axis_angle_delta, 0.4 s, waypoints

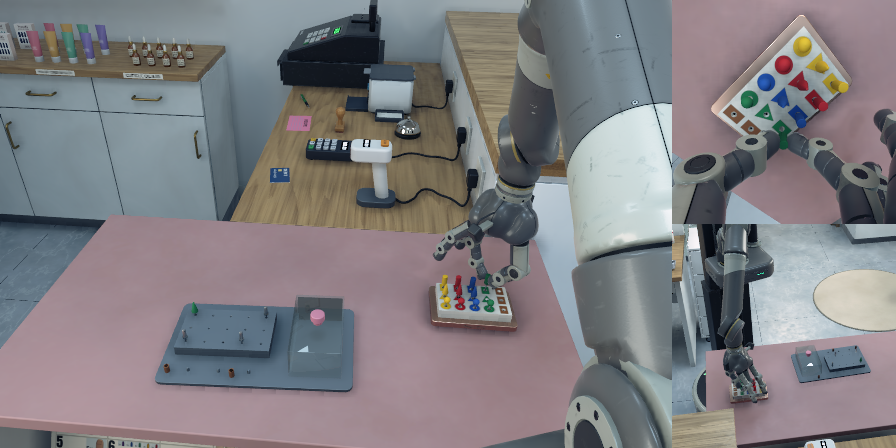R 627 -220 75, 7 3 -100, 91 42 7, 5, tips 0 -16 176, 30 95 176, 0 12 178, -30 95 176. Base. Camera -74 253 697, 81 -21 -55, -24 -97 1

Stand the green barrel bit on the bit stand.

position: 0.0 0.0 -0.8; rotation: 0.10 -0.83 -0.54 0.1; gripper: 0.0; thumb: 0.0 0.8 -0.3; index: 0.0 0.0 0.0; middle: 0.0 -1.1 -0.5; ring: 0.0 0.1 0.0
